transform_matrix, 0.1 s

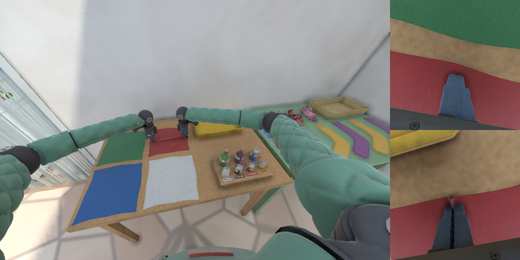R 812 -84 13, 0 0 -100, -100 5 0, 2. L 822 142 13, 0 0 -100, 100 -4 0, 0. Base. Head -12 42. Camera 146 -17 694, 72 -15 -68, -21 -98 0
right matrix: -0.046 -0.999 -0.001 0.812 -0.999 0.046 -0.001 -0.084 0.001 0.001 -1.000 0.013; gripper: 0.002
left matrix: 0.043 0.999 0.000 0.822 0.999 -0.043 0.000 0.142 0.000 0.000 -1.000 0.013; gripper: 0.000
base: 0.000 0.000 0.000
head: -0.210 0.734

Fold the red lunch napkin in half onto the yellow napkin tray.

right matrix: -0.046 -0.999 -0.002 0.812 -0.999 0.046 -0.001 -0.084 0.001 0.002 -1.000 0.010; gripper: 0.000
left matrix: 0.043 0.999 -0.001 0.821 0.999 -0.043 0.000 0.143 -0.001 -0.001 -1.000 0.013
